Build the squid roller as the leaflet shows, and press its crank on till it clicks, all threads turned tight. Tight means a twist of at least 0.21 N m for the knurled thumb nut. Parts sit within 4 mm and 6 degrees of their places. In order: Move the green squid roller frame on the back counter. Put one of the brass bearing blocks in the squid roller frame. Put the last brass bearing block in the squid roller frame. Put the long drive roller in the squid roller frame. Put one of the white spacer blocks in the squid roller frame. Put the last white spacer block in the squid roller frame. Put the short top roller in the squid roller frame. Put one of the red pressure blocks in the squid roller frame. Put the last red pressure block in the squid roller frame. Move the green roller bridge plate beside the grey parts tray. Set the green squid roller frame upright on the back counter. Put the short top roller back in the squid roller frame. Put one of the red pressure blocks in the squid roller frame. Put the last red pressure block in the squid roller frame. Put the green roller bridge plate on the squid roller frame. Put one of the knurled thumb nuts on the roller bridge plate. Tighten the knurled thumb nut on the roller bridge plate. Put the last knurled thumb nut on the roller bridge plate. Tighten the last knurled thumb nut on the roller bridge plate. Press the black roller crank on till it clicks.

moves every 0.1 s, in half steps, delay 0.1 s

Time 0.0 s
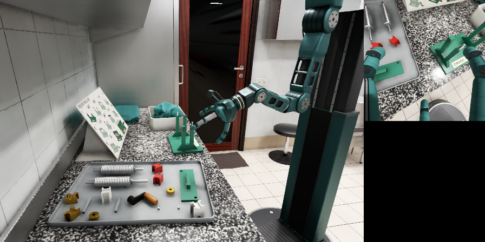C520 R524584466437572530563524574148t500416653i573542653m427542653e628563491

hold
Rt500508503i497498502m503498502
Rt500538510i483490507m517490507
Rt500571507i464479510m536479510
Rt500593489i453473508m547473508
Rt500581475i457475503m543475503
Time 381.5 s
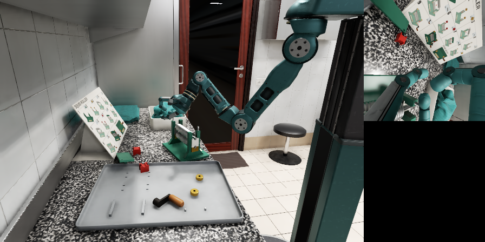C520 R477583499425558531493447584010t500500653i517510613m483510613e565581470

R500538500e498540502
R502524500e496532502
hold
hold
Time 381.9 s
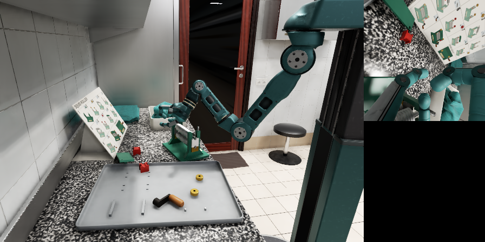C520 R477592499425558531493447584010t500500653i517510613m483510613e564589470

hold
hold
hold
R490494503506496502500
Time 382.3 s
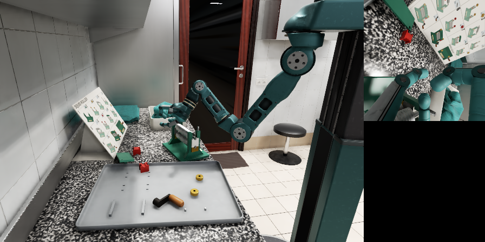C520 R477592499425558531493447584010t500500653i517510613m483510613e564589470

R482488505512490503500
R476482505516486505500
R470480504520484505500
R464476504526480505500
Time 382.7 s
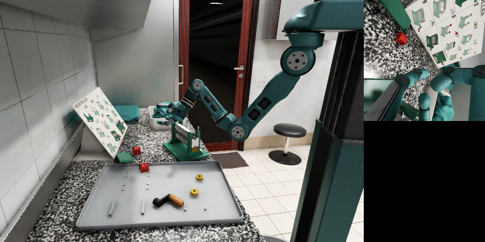C520 R472589500421553530489438578010t500500653i517510613m483510613e562588471

R458474502532474506500
R450474501540468506500
R446478497546464506500
R448486493548460503500
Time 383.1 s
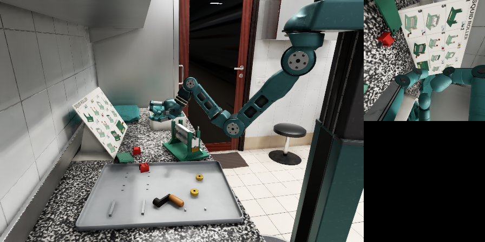C520 R464584500414544526479422559010t500500653i517510613m483510613e557585472

R451494489548458499500
R455502484548458497500
R459508480548458497500
R465514480548456494500
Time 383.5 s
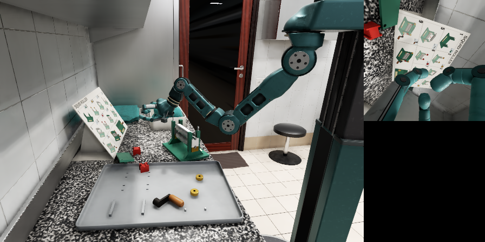C520 R452582497407536511466407514010t500500653i517510613m483510613e551581472

R469518480546456492500
R473522477546456490500
R479526479545456488500
R485528479545456486500
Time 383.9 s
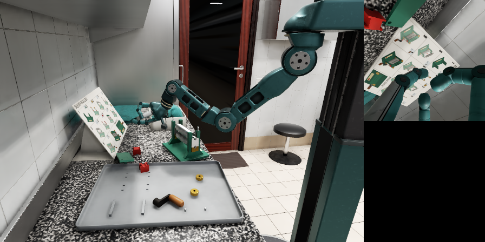C520 R445587492409541493462412470010t500500653i517510613m483510613e546578471

R489530481543456484500
R493532482543458482500
R495534486543456480500
R501534490543456480500
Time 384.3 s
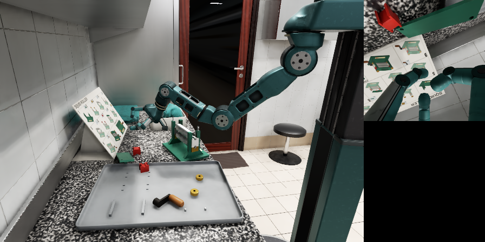C520 R443594488420557481469433432010t500500653i517510613m483510613e542575469

R506532492541456478500
R510534495541458476500
R512532499541458474500
R512528503539458474500
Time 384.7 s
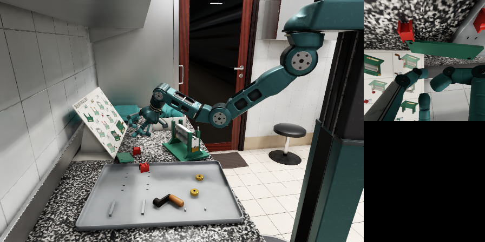C520 R445602487439576478486462408010t500500653i517510613m483510613e539572467

R514524507537460474500
R515520509533466476500
R512516507527470479500
R512512507523476483500
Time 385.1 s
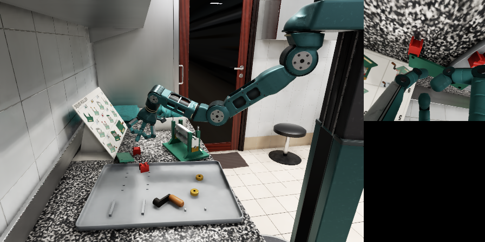C520 R448607488460591485509488401010t500500653i517510613m483510613e536569465

R510508507519482485500
R508506508513486487500
R504502506510488491500
R502502504506494496500
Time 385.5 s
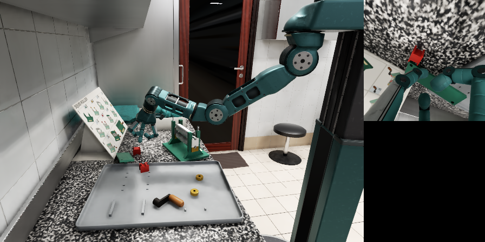C520 R451609490472596492522498402010t500500653i517510613m483510613e534567464

hold
hold
R502500498500500500500
hold
R500500500
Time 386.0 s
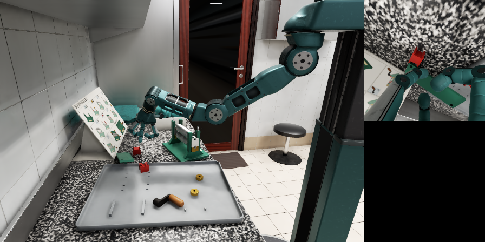C520 R451609490473596494523500403010t500500653i517510613m483510613e534567464

Rt500503498i491495503m509495503
Rt500489502
Rt500484503i491495503m509495503
Rt500484503i495497505m505497505
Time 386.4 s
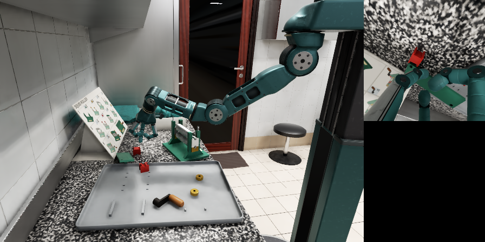C520 R451609490474596494523500403002t500499652i512507615m488507616e534567464

Rt500484502i498499506m502499506
Rt500484501i499500506m501500506
Rt500484500i500500507m499500507
Rt500484499i501501507m499501507
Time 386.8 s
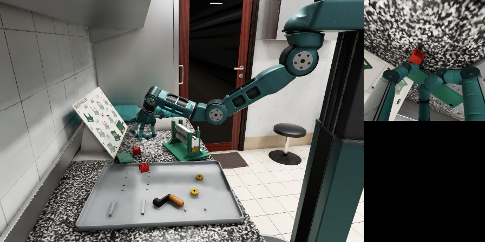C520 R451609490474596494523500403012t500477656i508505622m491505623e534567464

Rt500484498i502501507m498501507
Rt500484498i503502507m497502507
Rt500491497i503502507m497502507
Rt500497497i503502507m497502507
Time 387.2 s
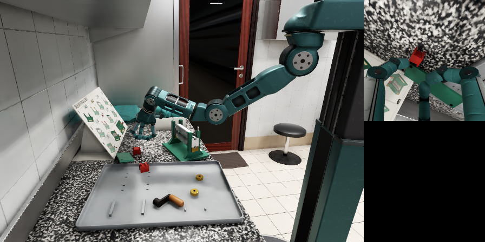C520 R451609490474596494523500403028t500457654i510506631m489506632e534567464

Rt500502498i504502507m496502507
Rt500490498i491495501m509495502
Rt500505498i491495502m509495502
Rt500506498i491495501m509495501
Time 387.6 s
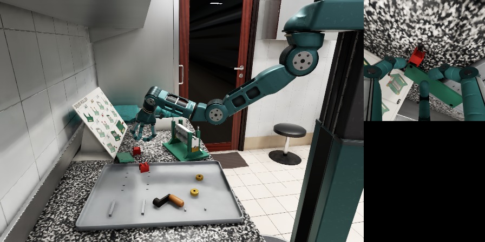C520 R451609490474596494523500403035t500453651i513507639m486508640e534567464

Ri490494500m509495501
Rt500506498i493496502m507496502
Rt500505497i495497503m505497502
Ri498499504m502499503
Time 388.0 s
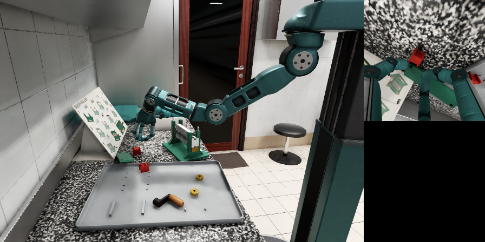C520 R451609490474596494523500403020t500459649i505503643m493504645e534567464

Rt500501500i500500504m500500504
Rt500498502i502501505m499501504
Rt500496503i503502505m499501503
Rt500495503i502501503
Rt500494503
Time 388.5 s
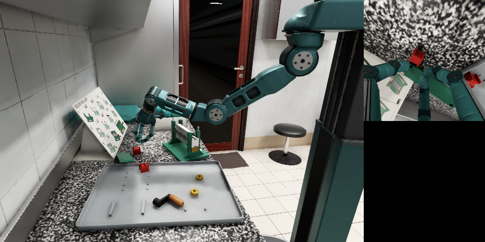C520 R451609490474596494523500403023t500460649i508505652m491505652e534567464

Rt500495503
R500502500
R496518498
R492534498500498500500
R488540499
R488538499
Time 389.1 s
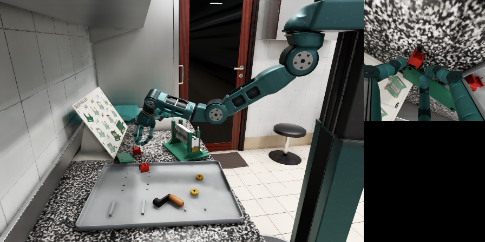C520 R450613490474596493524500403028t500454653i509505653m491505652e534566464

R490532501
R492526500
R494520502
R496516502
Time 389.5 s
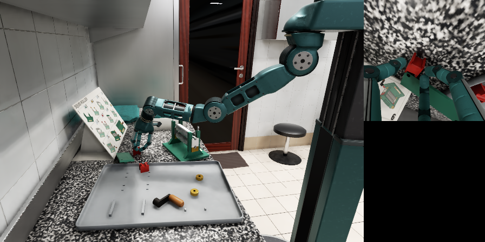C520 R448620490474596493524500403028t500454653i509505652m491505652e532564464

hold
R498502500
hold
hold
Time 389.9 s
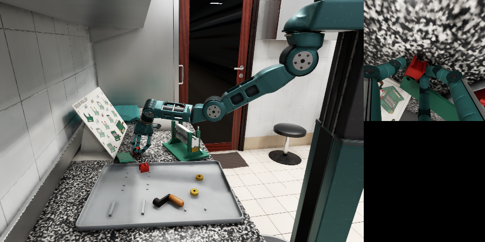C520 R447622491474596493524500403028t500454653i509505652m491505652e532563464

Rt500512500
Rt500515500
hold
Rt500510499
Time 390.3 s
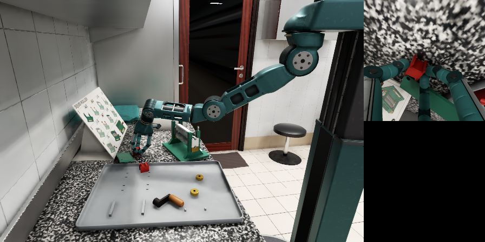C520 R447622490474596493524500403022t500463653i509505653m491505652e532563464

Rt500513497
Rt500516495m502499500
Rt500519493
Rt500521492i498499498m503498499
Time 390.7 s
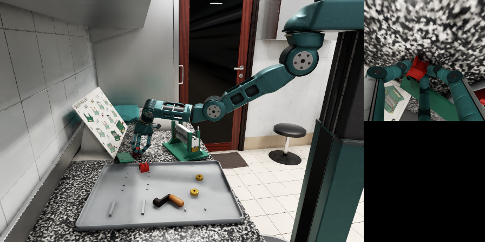C520 R447622490474596493524500403021t500466654i510506653m490506653e532563464

Rt500523491i497498498m504498498
Rt500524490i495497497m505497497
hold
hold
R500484502502500502500
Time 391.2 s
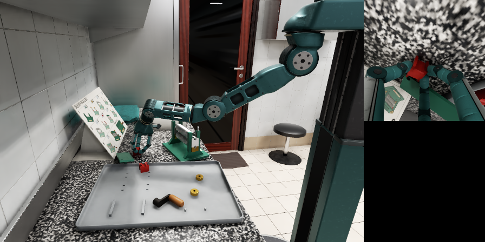C520 R447622490474596493524500403021t500467653i510506653m490506653e532563464

R498464504
R498448506502500504500
R502444508502500504500
R504464506
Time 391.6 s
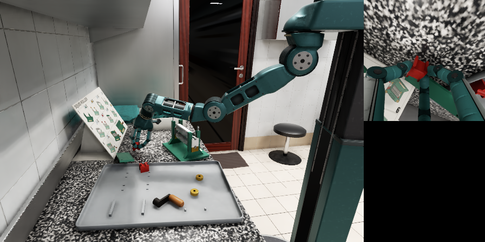C520 R447615491472596495524502403021t500467653i510506653m490506653e532564464

hold
hold
R498498500
R500494500502500502500
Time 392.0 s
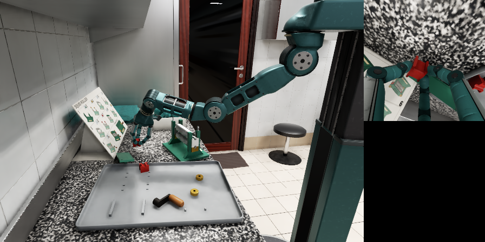C520 R447612492471596495524502403021t500467653i510506653m490506653e533565464

R502480504502500504500
R506466508502500506500
R513450515505502510500
R519438519509502514500
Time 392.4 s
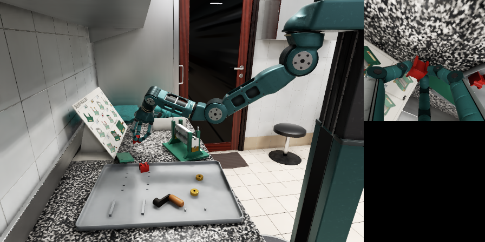C520 R448606493468595497524505403021t500467653i510506653m490506653e534566464

R529426523511502515500
R541418524511502517500
R553418523511504519500
R563420521511504519500
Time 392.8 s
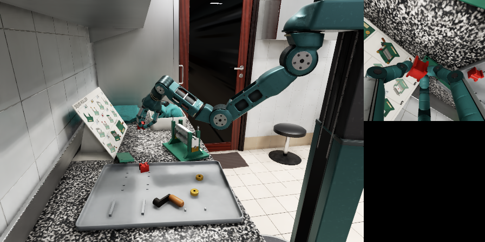C520 R455590498456590505521515403021t500467653i510506653m490506653e539572465

R569426516511504519500
R573434512511504517500
R573448512507502512500
R569462512504500506500
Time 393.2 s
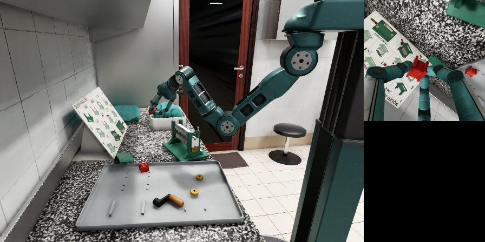C520 R470575502445582513515525404021t500467653i510506653m490506653e547580465

R561480517502496496500
R549496519497492488500
R541512526493490482500
R536520528491488476500
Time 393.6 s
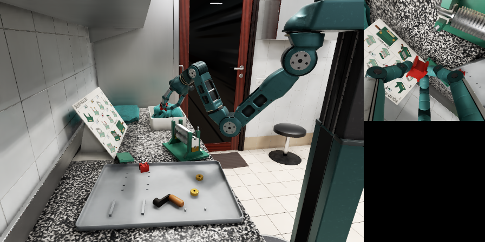C520 R483572505448585511520524405021t500467653i510506653m490506653e551582468

R534524530489484473500
R536524532487482473500
R536520528487482477500
R533514524489484481500
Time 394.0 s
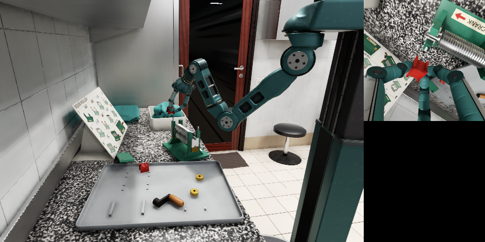C520 R491578512465594497534510407021t500467653i510506653m490506653e551579476

R529510521491486484500
R523506515493488488500
R513502509496494494500
hold
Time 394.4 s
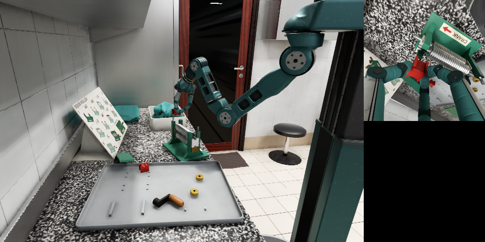C520 R497580515475596488544501410021t500467653i510506653m490506653e552577483

hold
hold
R502512504498498502500
R502528508496496502500
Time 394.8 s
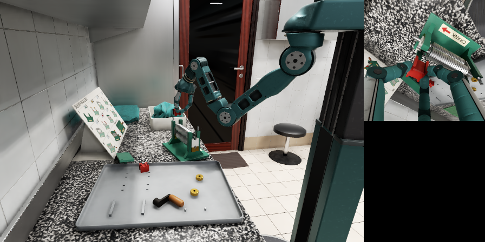C520 R497580516476596488544500410021t500467653i510506653m490506653e552577484

R502534506
R500530502
R500526500
R500520500
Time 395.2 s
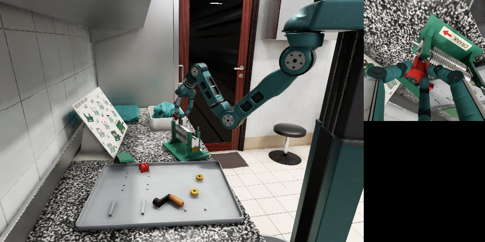C520 R497587517475596486546498411021t500467653i510506653m490506653e556580483

R500520500
R502522500
R500522500
R500520500
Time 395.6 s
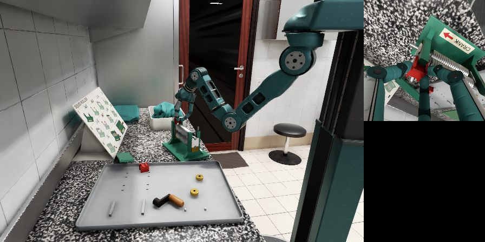C520 R497592517475596486546499411021t500467653i510506653m490506653e558582481

R500512500
hold
hold
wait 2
Rt500490500i502501500m498501500
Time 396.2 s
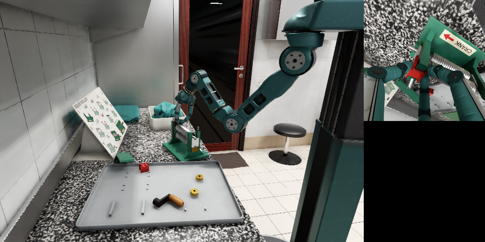C520 R497594517475596486546499411021t500467653i510506653m490506653e559583480

Rt500481499i504502500m496502500
Rt500477498i505503500m495503500
Rt500486499i505503500m495503500
Rt500502500i501500500m499501500
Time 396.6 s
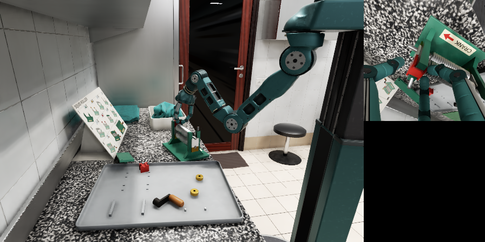C520 R497594517475596486546499411039t500448652i514508652m487508653e559583480

Rt500510501i498499500m502499500
Rt500510501
hold
Rt500503500
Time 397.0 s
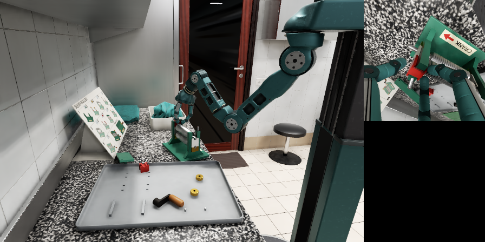C520 R497594517475596486546499411033t500456652i513508653m487508653e559583480

hold
hold
hold
hold
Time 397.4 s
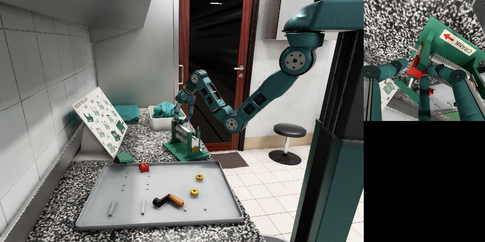C520 R497594517475596486546499411031t500457652i513507653m487507653e559583480

hold
hold
hold
R504482500
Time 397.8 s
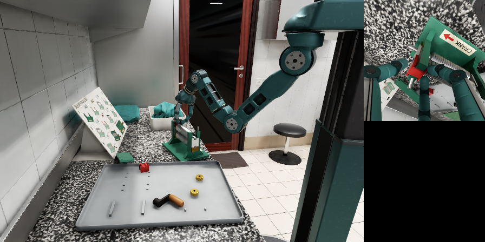C520 R497594517475596486546499411031t500457652i513507653m487507653e559583480

R508464500
R506456500
R504456498500502502500
R494460492500504504500
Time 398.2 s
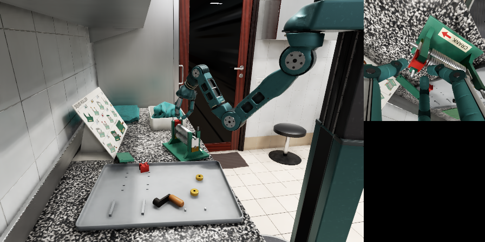C520 R498587517475596486546499411031t500457652i513507652m488507653e557581482

R483470483500508506500
R468490470503514510500
R454510456505518514500
R443528441509520520500
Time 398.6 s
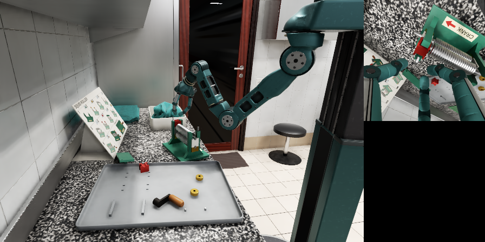C520 R493582512468594490538503408031t500457652i513507652m488507653e554579481

R438542427511520523500
R441546415511516525500
R445546405513510523500
R451546398511504515500
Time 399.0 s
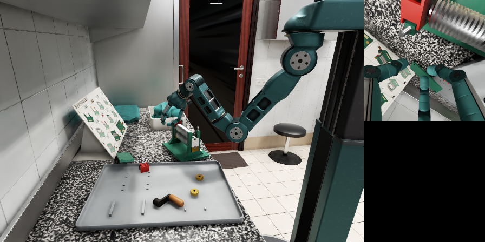C520 R480591496452588502524516404031t500457652i512507652m488507653e557587465

R453548396506498506500
R459548398502496494500
R463544404499494484500
R471538413499494480500
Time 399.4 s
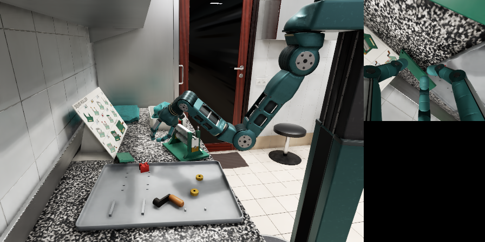C520 R470601474451587506525520405031t500457652i512507652m488507653e560590453

R480532423499494480500
R489524435499496482500
R493518444499496484500
R498514454499496486500
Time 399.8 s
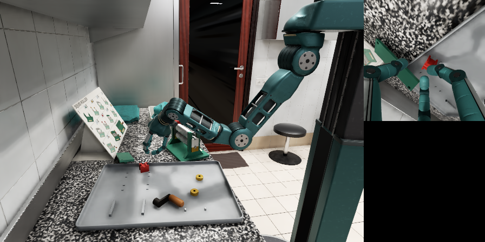C520 R466608458464593504531516406031t500457652i512507652m488507653e553586446

R498510464499498488500
R499504480
hold
hold
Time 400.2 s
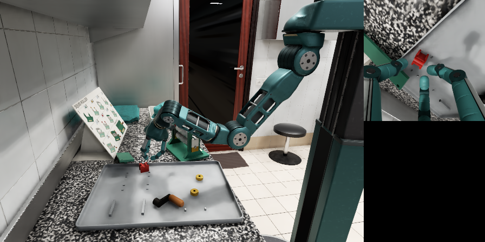C520 R466610451470595503533514407031t500457652i512507652m488507653e549583442

R500500500
Rt500496500i496498500m504498500
hold
Rt500497500
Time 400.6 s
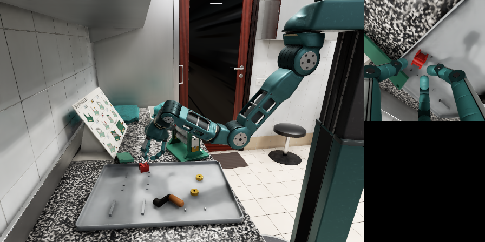C520 R466610451470595503533514407030t500456652i511506653m489506653e549583442

hold
hold
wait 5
R496516500
R492534498500498500500
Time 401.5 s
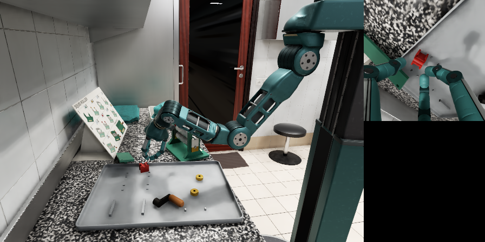C520 R466610451470595503533514407027t500454652i509505652m491505653e549583442

R492542496
R492538496
R492532496
R494526498
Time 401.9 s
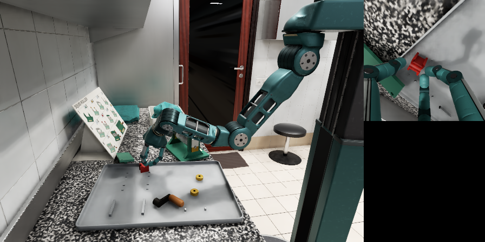C520 R464617451470595503534514407027t500454652i509505652m491505653e550583442

R494522500
R496516502
R498508502
hold
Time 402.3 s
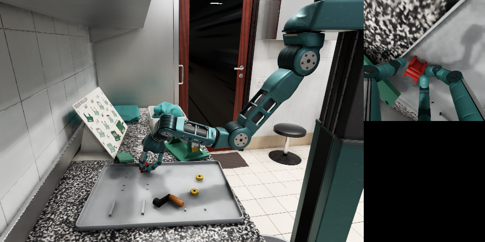C520 R463622451470595503534514407027t500454652i509505652m491505653e550583442

hold
Rt500510500
Rt500515500
Rt500518500
hold
